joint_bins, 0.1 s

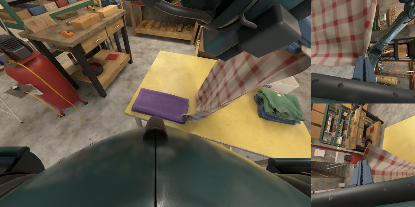R joints 96 69 -53 93 -67 68 41, 516 -299 1319, 65 63 -42, 15 -65 -74, 2. L joints 117 14 -80 120 -104 32 115, 255 -198 1257, 8 -92 -37, -39 -37 84, 3. Torso joints 406. Base. Head 0 54. Camera 102 1 1324, 58 0 -81, 0 -100 0

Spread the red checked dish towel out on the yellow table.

127 131 128 130 129 130 125 0 131 122 125 124 128 127 132 10 129 128 128 128 128 128
